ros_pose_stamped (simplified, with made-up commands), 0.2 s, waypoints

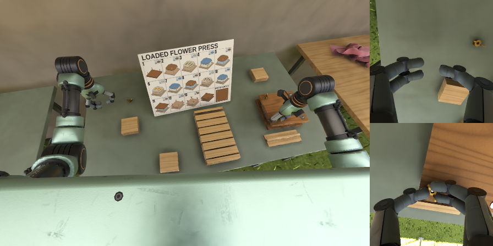R 429 -442 64, 0 0 -100, 41 -91 0, 4, tips 0 -11 129, 12 6 129, -12 12 131. L 534 376 73, 0 0 -100, 35 -94 0, 24, tips 0 21 130, 12 -20 131, -12 -20 131. Base. Camera 116 -3 683, 45 -1 -89, -3 -100 0
right_pose: {position: {x: 0.4289, y: -0.4415, z: 0.0644}, orientation: {x: -0.978, y: -0.207, z: -0.002, w: 0.001}}
right_gripper: {position: 0.0036}
right_thumb: {thumb_x: 0.0000, thumb_y: -0.0114, thumb_z: 0.1291}
right_index: {index_x: 0.0115, index_y: 0.0062, index_z: 0.1294}
right_middle: {middle_x: -0.0115, middle_y: 0.0123, middle_z: 0.1311}
left_pose: {position: {x: 0.5336, y: 0.3759, z: 0.0732}, orientation: {x: 0.984, y: 0.177, z: 0.000, w: 0.001}}
left_gripper: {position: 0.0237}
left_thumb: {thumb_x: 0.0000, thumb_y: 0.0210, thumb_z: 0.1295}
left_index: {index_x: 0.0115, index_y: -0.0196, index_z: 0.1307}
left_middle: {middle_x: -0.0115, middle_y: -0.0201, middle_z: 0.1305}
base: {forward: 0.0000, left: 0.0000, turn_left: 0.000}

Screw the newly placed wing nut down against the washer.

right_pose: {position: {x: 0.4279, y: -0.4418, z: 0.0643}, orientation: {x: -0.999, y: 0.040, z: 0.000, w: -0.001}}
right_gripper: {position: 0.0000}
right_thumb: {thumb_x: 0.0000, thumb_y: -0.0042, thumb_z: 0.1247}
right_index: {index_x: 0.0115, index_y: 0.0020, index_z: 0.1271}
right_middle: {middle_x: -0.0115, middle_y: 0.0031, middle_z: 0.1262}
left_pose: {position: {x: 0.5335, y: 0.3761, z: 0.0732}, orientation: {x: 0.984, y: 0.177, z: -0.001, w: 0.000}}
left_gripper: {position: 0.0236}
left_thumb: {thumb_x: 0.0000, thumb_y: 0.0212, thumb_z: 0.1296}
left_index: {index_x: 0.0115, index_y: -0.0197, index_z: 0.1308}
left_middle: {middle_x: -0.0115, middle_y: -0.0195, middle_z: 0.1307}
base: {forward: 0.0000, left: -0.0001, turn_left: 0.000}
